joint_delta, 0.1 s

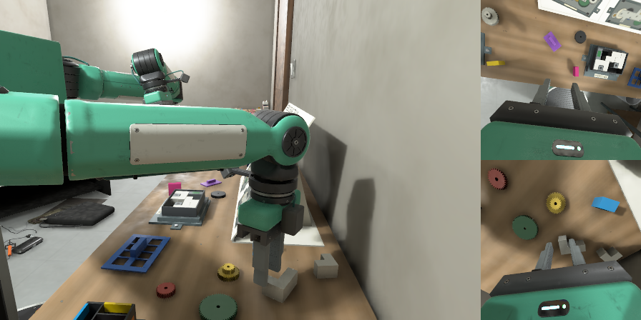R joints 82 36 -87 70 -96 87 -116, 723 -283 845, -1 -1 -100, 50 86 -1, 34. L joints 80 51 -68 138 -100 100 83, 435 185 973, 27 -4 -96, 0 -100 4, 43. Torso joints 564. Base. Camera 696 -688 1124, -5 97 -25, 100 6 2

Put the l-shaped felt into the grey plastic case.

R498496499495499498494500 B500500500
